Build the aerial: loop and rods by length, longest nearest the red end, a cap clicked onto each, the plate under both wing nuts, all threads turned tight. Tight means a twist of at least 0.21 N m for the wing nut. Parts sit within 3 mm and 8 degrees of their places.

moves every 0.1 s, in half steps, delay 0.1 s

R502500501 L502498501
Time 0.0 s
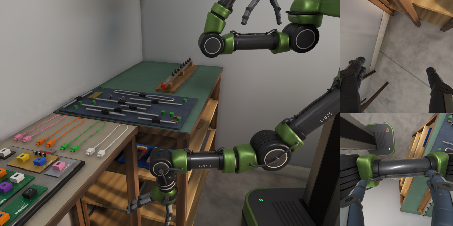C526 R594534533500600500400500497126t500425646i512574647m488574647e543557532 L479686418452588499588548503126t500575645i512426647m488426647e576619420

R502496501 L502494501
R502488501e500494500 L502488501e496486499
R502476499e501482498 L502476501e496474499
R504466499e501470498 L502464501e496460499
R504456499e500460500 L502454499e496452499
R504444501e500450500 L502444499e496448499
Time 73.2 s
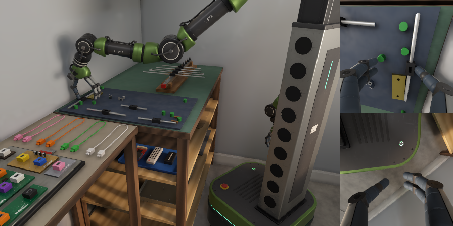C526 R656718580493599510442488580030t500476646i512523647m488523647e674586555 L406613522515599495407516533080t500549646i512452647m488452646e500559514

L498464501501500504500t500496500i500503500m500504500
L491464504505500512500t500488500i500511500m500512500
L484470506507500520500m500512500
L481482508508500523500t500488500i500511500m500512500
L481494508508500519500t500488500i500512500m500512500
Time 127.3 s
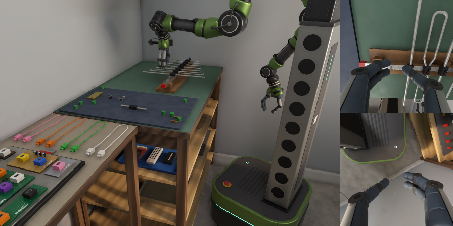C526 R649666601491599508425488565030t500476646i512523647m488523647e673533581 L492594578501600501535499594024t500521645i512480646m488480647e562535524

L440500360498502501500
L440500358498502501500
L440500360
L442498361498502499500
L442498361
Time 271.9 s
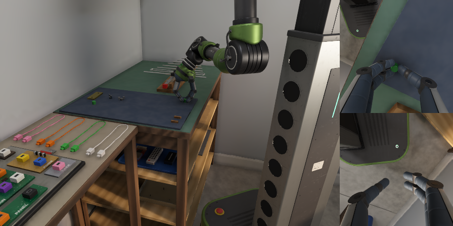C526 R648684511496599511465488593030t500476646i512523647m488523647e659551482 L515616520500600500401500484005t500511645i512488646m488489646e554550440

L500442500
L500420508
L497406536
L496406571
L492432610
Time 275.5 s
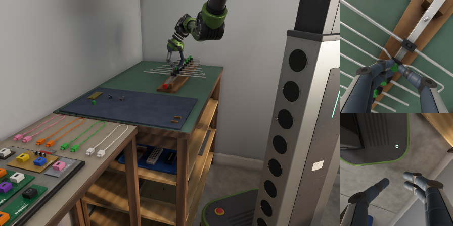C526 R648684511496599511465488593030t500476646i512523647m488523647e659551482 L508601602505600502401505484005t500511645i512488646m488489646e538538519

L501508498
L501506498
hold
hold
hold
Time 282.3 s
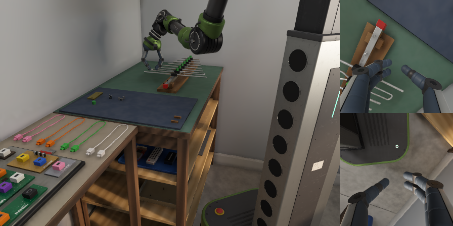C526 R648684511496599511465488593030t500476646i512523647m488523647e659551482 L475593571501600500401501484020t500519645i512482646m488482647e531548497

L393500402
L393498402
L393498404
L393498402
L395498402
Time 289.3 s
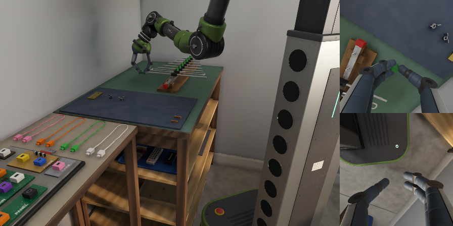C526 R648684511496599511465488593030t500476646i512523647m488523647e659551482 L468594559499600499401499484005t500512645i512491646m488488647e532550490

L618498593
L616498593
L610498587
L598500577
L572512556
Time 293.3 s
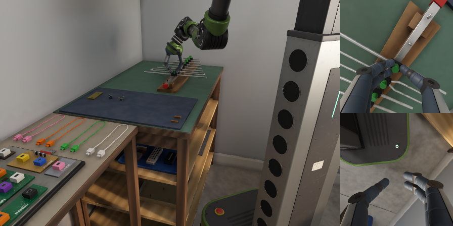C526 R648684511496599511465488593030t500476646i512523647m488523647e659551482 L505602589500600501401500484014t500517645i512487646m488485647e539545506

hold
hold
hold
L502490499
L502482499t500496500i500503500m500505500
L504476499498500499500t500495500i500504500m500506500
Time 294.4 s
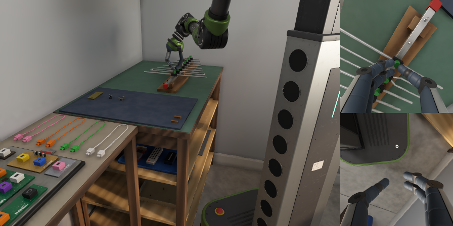C526 R648684511496599511465488593030t500476646i512523647m488523647e659551482 L506598589500600500401500484004t500511645i512488646m488491647e539545507

Lt500495500i500504500
Li500504500m500503500
Li500505500
Lt500497499i500501500m500502500
L501504496501500498500t500494498i500503499m500505498
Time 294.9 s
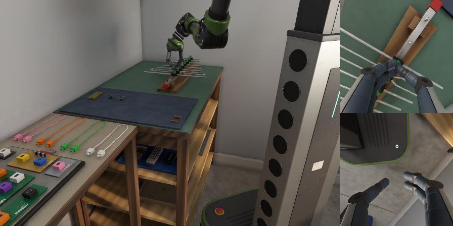C526 R648684511496599511465488593030t500476646i512523647m488523647e659551482 L506598589500600500401500484000t500506646i512494647m488495647e539545508

L501510496t500493497i500504498m500506497
L499516496t500496498i500502499m500504498
L499520496t500499499i500500499m500502499
L500528494t500497499i500502499m500504499
L502536494t500495499i500504499m500506498
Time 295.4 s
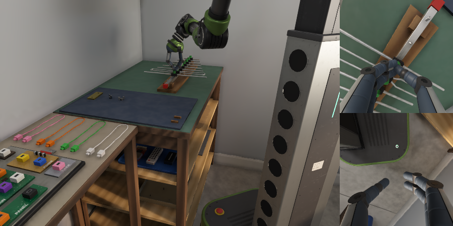C526 R648684511496599511465488593030t500476646i512523647m488523647e659551482 L506599589500600500401500484000t500502644i512494646m488495647e539545507

L502538492t500495498i500505498m500508497
L502540492t500495499i500506498
Lt500495499m500510496
L504538493
L503528495
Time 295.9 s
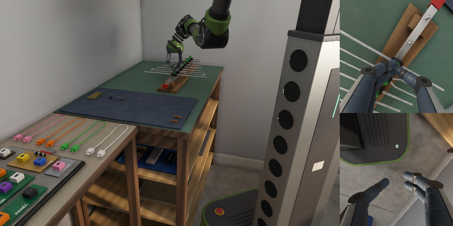C526 R648684511496599512465488593030t500476646i512523647m488523647e659551482 L506600589499600501401500484000t500500642i512494646m488493648e539545507

L503518495
L503508497
L505498497
L505492497
L503486497
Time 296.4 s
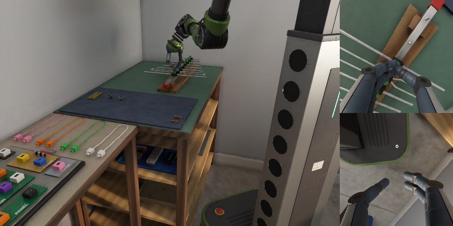C526 R648684511496599511465488593030t500476646i512523647m488523647e659551482 L506599589500600500401500484000t500501644i512494646m488495647e539545507

L501486498
Lt500501500i500502499m500503498
L501496498
Lt500500499
Lt500496498i500504498m500505497
Lt500495498i500505498m500506497
Lt500494498i500506498m500507497
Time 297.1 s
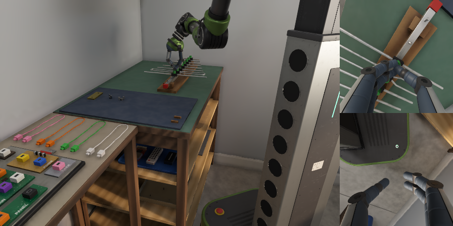C526 R648683511496599511465488593030t500476646i512523647m488523647e659551482 L506597589500600500401500484000t500502644i512495646m488496646e539545507

L501498498t500500501i500501500m500502499
L501490498
L501482498t500502500i500500499m500501499
L501472498i500500499
L501470498i500501499
L501476498t500499500i500502500m500503499
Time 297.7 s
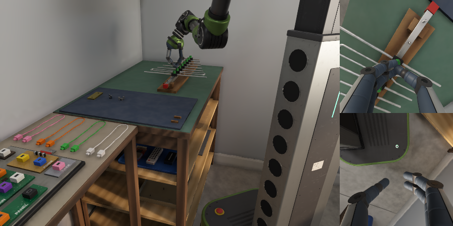C526 R648684511496599511465488593030t500476646i512523647m488523647e659551482 L506594589500600500401500484000t500503644i512494646m488495647e539545507

Lt500499500
hold
Lm500502499
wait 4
Lt500506502i500496501m500496501
Lt500520506i500481505m500485505
Lt500552507i500456506m500452506
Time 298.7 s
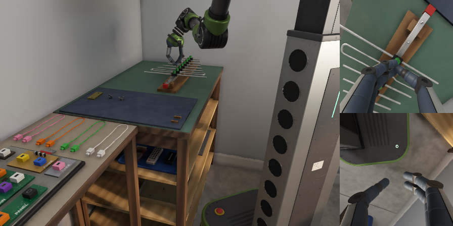C526 R648684511496599511465488593030t500476646i512523647m488523647e659551482 L506592589500600500401500484000t500506645i512493647m488494647e539545508

Lt500559501i500450502m500444501
Lt500542497i500452495m500450495
Lt500527493i500470494
Li500483495m500485495
hold
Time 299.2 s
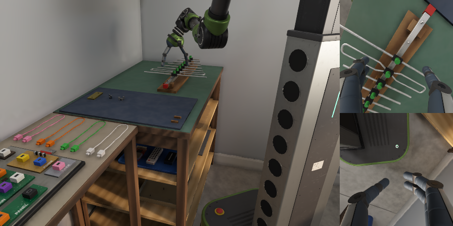C526 R648684511496599511465488593030t500476646i512523647m488523647e659551482 L506592589500600500401500484122t500570647i512431648m488431648e539545508

Lt500501499i500499499m500499499
L493500494t500491500i500509500m500509500
L486500490t500488500i500512500m500512500
L471500484502502501500t500489499i500511499m500511499
L459500477502504501500t500490499i500510499m500510499
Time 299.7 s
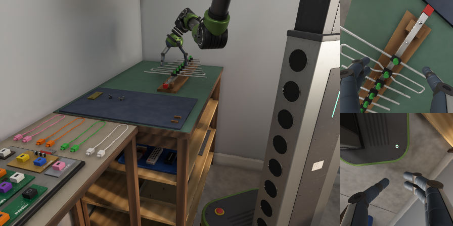C526 R648684511496599511465488593030t500476646i512523647m488523647e659551482 L505592588500600500401500484109t500564646i512438647m488438647e539545507

L441500466500506500500t500489500i500511500m500511500
L424500457500508500500t500488500i500512500m500512500
L410500449500510500500t500488499i500512498m500512498
L399500444500512500500t500488494i500512493m500512493
L393500441500512500500t500488488i500513487m500513487
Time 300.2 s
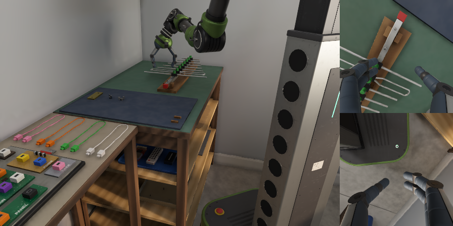C526 R648684511496599511465488593030t500476646i512523647m488523647e659551482 L489593580501600500401501490075t500547645i512455645m488455645e535547502

L390500440499514502500t500488487i500510489m500511489
L390502438499514502500t500497499i500501500m500501500
L392500440501516502500t500497495i500502495m500502495
L392500440501516502500t500499499i500501499m500500499
L392500440501516502500t500501499i500499499m500499499
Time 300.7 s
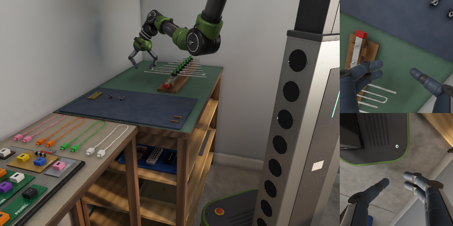C526 R648684511496599511465488593030t500476646i512523647m488523647e659551482 L464593567501600500400501501051t500535634i512467634m488467634e529548495

L392500440500516500500t500501500i500499500m500499500
L392500440500516500500t500497499i500502499m500502499
L390500440499516502500t500496496i500503496m500503496
L390500440501514502500t500498500i500501500m500501500
L392500440501514502500t500501499i500499499m500500499
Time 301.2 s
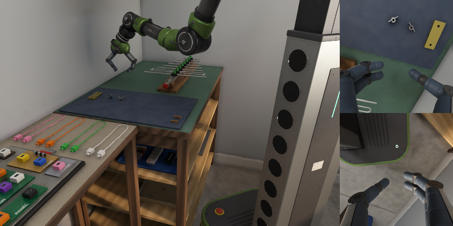C526 R648684511496599511465488593030t500476646i512523647m488523647e659551482 L439594553501600500401501514047t500532631i512468632m488468632e520547493

L394502439499514502500t500501500i500500499
L397512442499514502500t500497498i500502498m500502498
L403528445499512502500t500494498i500504499m500504499
L426550458502510501500t500501500i500499500m500499500
L451564473502508501500t500502500i500499500m500499500
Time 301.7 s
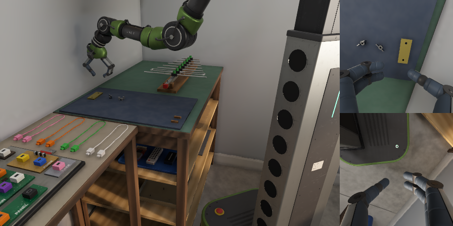C526 R648683511496599511465488593030t500476646i512523647m488523647e659551482 L415597541501600500403501524042t500529630i512470631m488470631e507542492

L477564486i500499500
L491554494m500500499
L501536498499502502500t500500499
L504522499
L502510501
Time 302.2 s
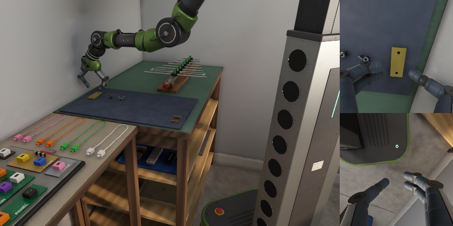C526 R648683511496599511465488593030t500476646i512523647m488523647e659551482 L410610538501600500404501527046t500532630i512469631m488469630e502539492

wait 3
L502496499
hold
L502500499
L501508502499498502500
L501518504
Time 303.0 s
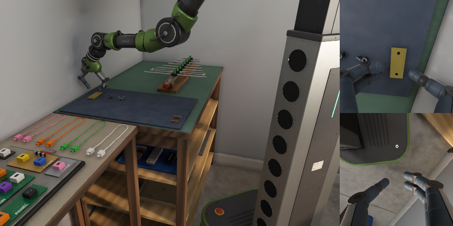C526 R648683511496599511465488593030t500476646i512523647m488523647e659551482 L410611538500600500404500528046t500532629i512469631m488469630e501539492

L501526504
L502530501
L502528499
L502522499
L502516499
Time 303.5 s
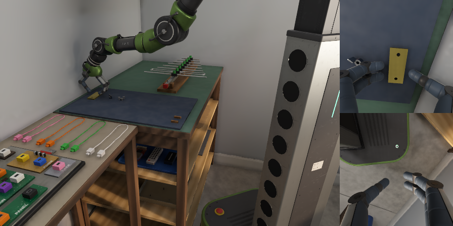C526 R648683511496599511465488593030t500476646i512523647m488523647e659551482 L410617539500600500404500527046t500532629i512469631m488469630e500537493

L502510499
L502506499
L502502501
L502502501
hold
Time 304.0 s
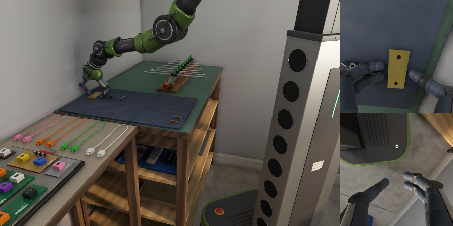C526 R648683511496599511465488593030t500476646i512523647m488523647e659551482 L410620539500600500404500527046t500532629i512469631m488469630e499537494

hold
Lt500499500i500502499m500501500
Lt500495500i500505499m500505500
Li500505500
Lt500495500i500505500m500505500
Lt500495500i500505500m500505500
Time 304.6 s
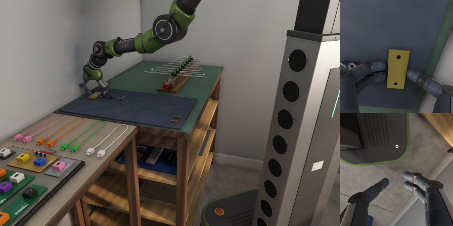C526 R648683511496599511465488593030t500476646i512523647m488523647e659551482 L410620539500600500404500527038t500528629i512473630m488473630e499537494

Lt500495500i500505500m500505500
Lt500495500i500505500m500505500
Lt500499500i500501500m500501500
Lt500497498i500502499m500502499
Lt500495498i500503499m500503499
hold
Lt500496499
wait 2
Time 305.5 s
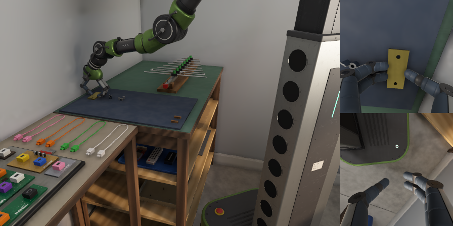C526 R648684511496599511465488593030t500476646i512523647m488523647e659551482 L410620539500600500404500527029t500523629i512477630m488477630e499537494

hold
L502498499
L502496499
hold
L501496498
L501496498
Li500503499m500503499
L501494498t500498499
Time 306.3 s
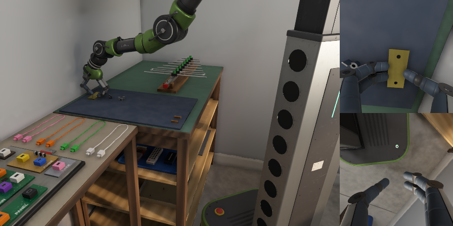C526 R648684511496599511465488593030t500476646i512523647m488523647e659551482 L410619539500600500404500527025t500521628i512479630m488479630e499537494

Lt500497499i500503499m500503499
L502492501t500496499i500504499m500504499
L502490501t500495498
L502488501t500494498
L502480499t500493497i500505498m500505498
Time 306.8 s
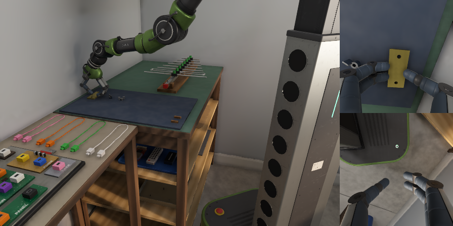C526 R648683511496599511465488593030t500476646i512523647m488523647e659551482 L410619539500600500404500527025t500522629i512479630m488479630e499537494

L502470499i500506498m500506498
L502448499t500492496
L507428498
L522406504t500491496i500507497m500507497
L543396511
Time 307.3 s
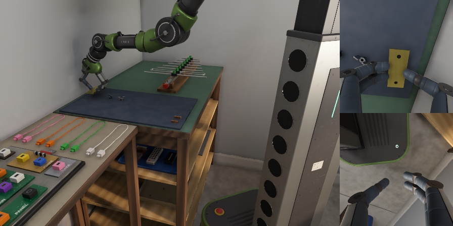C526 R648683511496599511465488593030t500476646i512523647m488523647e659551482 L410610539500600500404500527025t500521629i512479631m488479631e502539492

L579414523500502500500t500490495i500508496m500508496
L609442533
L630472540t500489494i500509496m500509496
L638488542501502498500
L640496543t500488494i500510496m500510496
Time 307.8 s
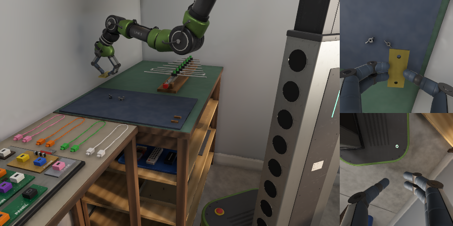C526 R648683511496599511465488593030t500476646i512523647m488523647e659551482 L428594544499600500404499528025t500521629i512479631m488479631e516546489

L640498543t500487493
L639500545500502500500
L640500543t500486492i500511495m500511495
L638500542501502498500
L638498542501502498500
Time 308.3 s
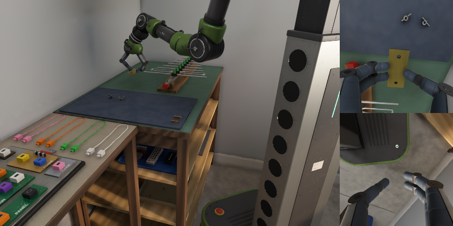C526 R648684511496599511465488593030t500476646i512523647m488523647e659551482 L459594555499600500404499529025t500521629i512479631m488479631e532552484

L638500542t500485491i500512494m500512494
L636500542501502498500
L624510539
L607520532501502498500
L573536521
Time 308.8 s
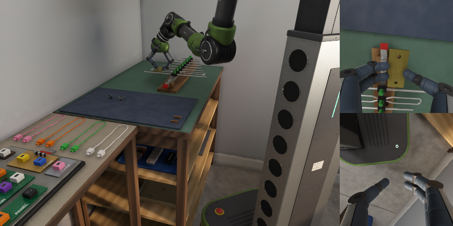C526 R648684511496599511465488593030t500476646i512523647m488523647e659551482 L490594565499600500405499530025t500521629i512479631m488479631e541553481

L539546510
L514540504
L502528499
L501512498
L501504498
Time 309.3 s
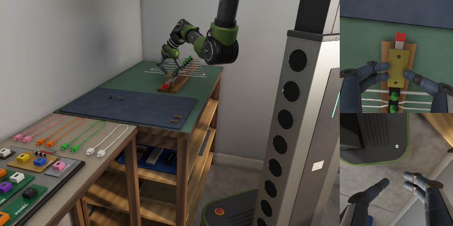C526 R648684511496599511465488593030t500476646i512523647m488523647e659551482 L499603568500600500405500531025t500521629i512479631m488479631e543553480

hold
hold
L498502499
L498506499501500502500
L498512499
L501516498
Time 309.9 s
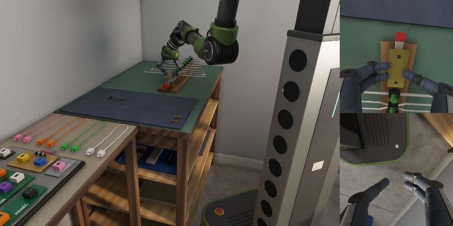C526 R648684511496599511465488593030t500476646i512523647m488523647e659551482 L499604568499600501405499531025t500521629i512479631m488479631e543553480

L501516498
L501516498
L501514498
L501514498
L501510498
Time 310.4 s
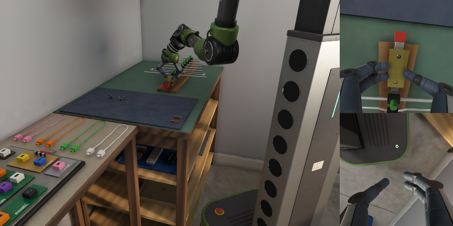C526 R648684511496599511465488593030t500476646i512523647m488523647e659551482 L499608568499600501405499531025t500521629i512479631m488479631e543553480

L501508498
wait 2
Lt500488494i500510496m500510496
Lt500496498i500503499m500503499
L501500498t500501500i500499500m500499500
Lt500502500i500498500m500498500
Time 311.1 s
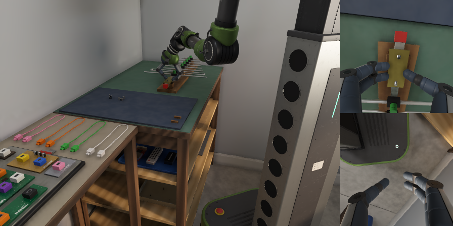C526 R648684511496599511465488593030t500476646i512523647m488523647e659551482 L499609568499600501405498531025t500521629i512479631m488479631e543553480

Lt500504500i500496500m500496500
Lt500505500i500495500m500495500
Lt500510501i500492500m500491500
Li500493500m500493500
Lt500505501
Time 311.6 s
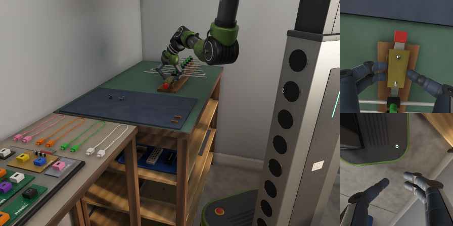C526 R648684511496599511465488593030t500476646i512523647m488523647e659551482 L499609568499600501405499531040t500529629i512472631m488472631e543553480

hold
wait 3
L501498498
L501494498
L501482498
L501468498
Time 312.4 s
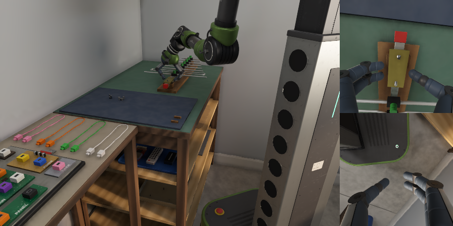C526 R648684511496599511465488593030t500476646i512523647m488523647e659551482 L499609568499600501405498531046t500532630i512469631m488469631e543553480

L501446498
L501430498
L501426498
L501436498
L501460498
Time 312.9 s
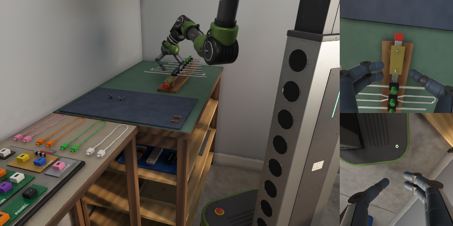C526 R648684511496599511465488593030t500476646i512523647m488523647e659551482 L499596568499600501405498531046t500532630i512469631m488469631e543553480

hold
hold
L501498498
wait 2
Lt500506505i500495505m500495505
Lt500519514i500482514m500482514
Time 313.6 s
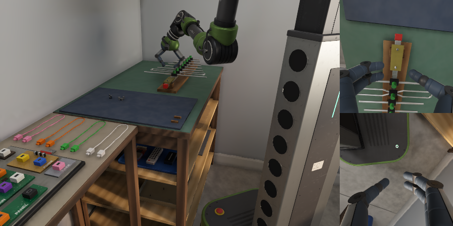C526 R648684511496599511465488593030t500476646i512523647m488523647e659551482 L499592568499600501405498531047t500533630i512469631m488469631e542553481

Lt500533515i500467515m500467515
Lt500532510i500465509m500465509
hold
Li500489500m500489500
Lt500505499i500497500m500497500
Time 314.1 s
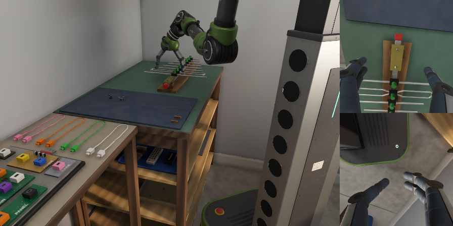C526 R648684511496599511465488593030t500476646i512523647m488523647e659551482 L499592568499600501405499531126t500571646i512428646m488428647e542553481

hold
Lt500497500i500505500m500505500
L499500498t500488500i500512500m500512500
L493500494t500488500i500512500m500511500
L487500493500498500500t500489499i500511499m500510499
L484498490500496500500t500489500i500511500m500511500
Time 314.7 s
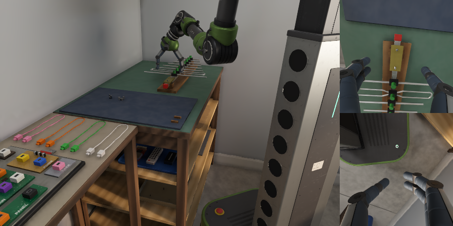C526 R648684511496599511465488593030t500476646i512523647m488523647e659551482 L498593567499600501405499531107t500562646i512438647m488438647e542553481

L478498488502494501500t500488500i500511500m500511500
L475498485502492501500t500488500i500512500m500512500
L470500482500492500500t500489500i500512500m500511500
L464500480500490500500t500488500i500512500m500511500
L459500477500488500500t500488500i500512500m500512500
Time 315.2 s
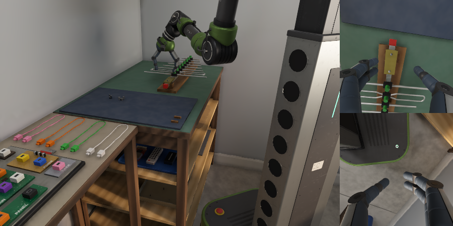C526 R648684511496599511465488593030t500476646i512523647m488523647e659551482 L493593564499600501403499526073t500545646i512456647m488454647e542553480

L455500476500486500500t500488500i500512500m500512500
L449500472500484500500t500488500i500512500m500512500
L446500471500482500500t500488500i500512500m500512500
L442500468500478500500t500487500i500512500m500512500
L442500468500478500500t500488500i500512500m500513500
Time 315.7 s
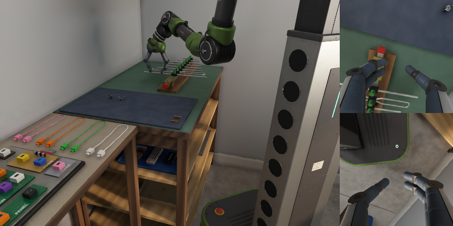C526 R648684511496599511465488593030t500476646i512523647m488523647e659551482 L481593559499600501401499514037t500526646i512473647m488472647e540553481

L440500468500476500500t500494500i500505500m500511500
L440500468500476500500t500496500i500506500m500506500
L440498468500476500500t500497499i500502499m500502499
L442498468500476500500t500493497i500506498m500504498
L442500468500474500500t500499500i500502500m500502500
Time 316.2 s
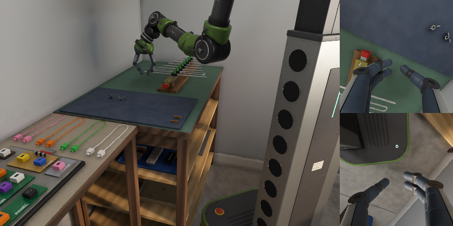C526 R648684511496599511465488593030t500476646i512523647m488523647e659551482 L468593552500600501400500495016t500516645i512483646m488484646e536552483

L440500468500474500500
L441500466500474500500i500500501
L440498468500476500500
L442500468498476499500
L442500468498476501500
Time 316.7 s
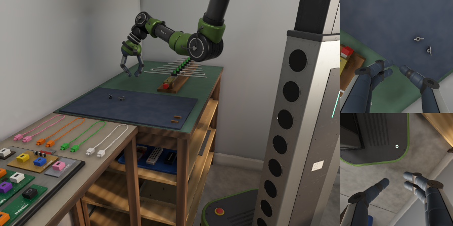C526 R648684511496599511465488593030t500476646i512523647m488523647e659551482 L454594545500600501403501475013t500516646i512485647m488485647e530551486

L442500468499476502500
L440498468500476500500
L440498468500478500500
L442500468500480500500
L446506469500482500500
